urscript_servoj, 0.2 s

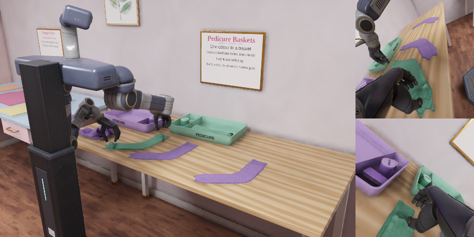R joints -9 70 -87 44 36 -56 69, 650 85 70, 6 3 -100, 100 1 6, 35, tips 15 22 124, 21 72 125, 4 71 125, -12 71 121, -28 74 109. L joints 22 2 7 108 41 -102 -70, 370 222 51, 1 -7 -100, -58 81 -6, 34, tips 15 -22 124, 21 -72 125, 4 -71 125, -13 -72 122, -28 -74 109. Torso joints 609. Base. Camera -740 -1130 751, 75 58 -32, 61 -79 -2
servoj([-0.1551, 1.2255, -1.5098, 0.7613, 0.6271, -0.9808, 1.2057]) # right
rq_move(163) # right
set_thumb([0.015, 0.022, 0.124]) # right
set_index([0.021, 0.072, 0.125]) # right
set_middle([0.004, 0.071, 0.125]) # right
set_ring([-0.012, 0.071, 0.121]) # right
set_little([-0.028, 0.074, 0.109]) # right
servoj([0.3792, 0.0308, 0.1199, 1.8924, 0.7166, -1.7834, -1.2274]) # left
rq_move(164) # left
set_thumb([0.015, -0.022, 0.124]) # left
set_index([0.021, -0.072, 0.125]) # left
set_middle([0.004, -0.071, 0.125]) # left
set_ring([-0.013, -0.072, 0.122]) # left
set_little([-0.028, -0.074, 0.109]) # left
set_torso([0.609])
set_base([0.000, 0.000, 0.0000])

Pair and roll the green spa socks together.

servoj([-0.0818, 1.2161, -1.5216, 0.8685, 0.6172, -0.9999, 1.1944]) # right
set_index([0.021, 0.073, 0.124]) # right
set_middle([0.004, 0.072, 0.125]) # right
servoj([0.3781, 0.0296, 0.1190, 1.8935, 0.7161, -1.7825, -1.2265]) # left
set_thumb([0.015, -0.022, 0.125]) # left
set_index([0.021, -0.071, 0.125]) # left
set_base([0.000, 0.000, -0.0002])
